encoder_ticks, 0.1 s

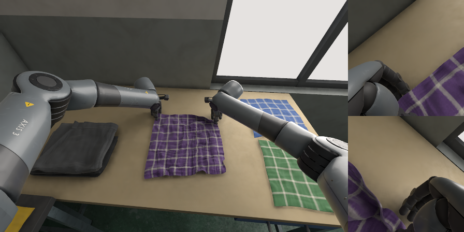R joints 58 35 -63 67 53 -63 45, 716 -155 774, -25 0 -97, 97 0 -25, 23, tips 17 27 124, 25 67 124, 6 67 125, -14 67 121. L joints 84 39 -109 70 84 -39 58, 716 145 773, -25 -5 -97, -97 0 25, 23, tips 17 -27 124, 25 -66 125, 6 -67 125, -14 -67 121. Torso joints 605. Base. Head 5 45. Camera 151 7 1363, 69 6 -72, 9 -100 0
2711,2449,1335,2808,2648,1328,2560,23,17,27,124,25,67,124,6,67,125,-14,67,121,3008,2496,812,2842,3006,1602,2702,23,17,-27,124,25,-66,125,6,-67,125,-14,-67,121,605,0,0,2048,2104,2560

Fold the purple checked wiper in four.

2710,2444,1334,2799,2633,1347,2565,24,17,26,124,25,67,124,6,67,125,-14,67,121,3007,2490,804,2839,2977,1617,2722,24,17,-27,124,25,-67,125,6,-67,125,-14,-67,121,605,0,0,2048,2105,2560
